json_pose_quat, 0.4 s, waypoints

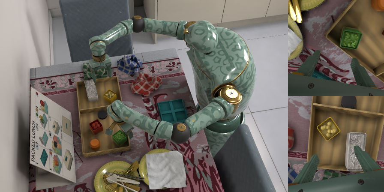R 669 -186 128, 3 24 -97, 96 26 10, 80. L 623 182 128, -16 -8 -98, 40 -92 1, 70. Base. Camera 768 1131 1629, -15 -60 -79, -97 26 -1
{"right": {"position": [0.669, -0.186, 0.128], "rotation": [0.060, -0.597, -0.793, -0.106], "gripper": 0.080}, "left": {"position": [0.623, 0.182, 0.128], "rotation": [0.023, 0.975, 0.203, -0.085], "gripper": 0.070}, "base": [0.000, 0.000, 0.000]}

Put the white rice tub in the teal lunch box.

{"right": {"position": [0.734, -0.192, 0.111], "rotation": [0.067, -0.704, -0.696, -0.126]}, "left": {"position": [0.657, 0.157, 0.110], "rotation": [0.028, 0.964, 0.246, -0.100]}}
